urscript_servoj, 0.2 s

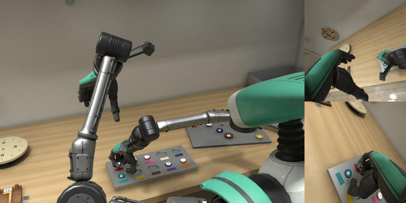R joints 105 -5 -88 72 -122 73 -119, 569 194 874, -1 1 -100, 94 33 0, 16, tips 17 25 106, 17 69 108, 6 43 74, -10 40 65, -21 39 59. L joints 121 59 -49 102 84 -115 38, 467 285 1185, 0 0 -100, -100 0 0, 96, tips 15 12 123, 21 -106 124, 4 -106 125, -13 -107 122, -28 -104 102. Torso joints 148. Base. Camera -242 613 1578, 75 -50 -44, -57 -82 -3
servoj([1.8337, -0.0815, -1.5290, 1.2525, -2.1281, 1.2676, -2.0692]) # right
rq_move(212) # right
set_thumb([0.017, 0.025, 0.106]) # right
set_index([0.017, 0.069, 0.108]) # right
set_middle([0.006, 0.043, 0.074]) # right
set_ring([-0.010, 0.040, 0.065]) # right
set_little([-0.021, 0.039, 0.059]) # right
servoj([2.1140, 1.0292, -0.8530, 1.7791, 1.4631, -2.0003, 0.6604]) # left
rq_move(0) # left
set_thumb([0.015, 0.012, 0.123]) # left
set_index([0.021, -0.106, 0.124]) # left
set_middle([0.004, -0.106, 0.125]) # left
set_ring([-0.013, -0.107, 0.122]) # left
set_little([-0.028, -0.104, 0.102]) # left
set_torso([0.148])
set_base([0.000, 0.000, 0.0000])

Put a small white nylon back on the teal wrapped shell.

servoj([1.8496, 0.0284, -1.5181, 1.3657, -2.1143, 1.2924, -2.0586]) # right
rq_move(214) # right
set_thumb([0.017, 0.026, 0.105]) # right
set_index([0.017, 0.067, 0.107]) # right
set_middle([0.006, 0.044, 0.074]) # right
set_ring([-0.010, 0.040, 0.066]) # right
servoj([2.1142, 1.0280, -0.8535, 1.7793, 1.4626, -2.0007, 0.6613]) # left
set_base([0.000, 0.000, 0.0002])
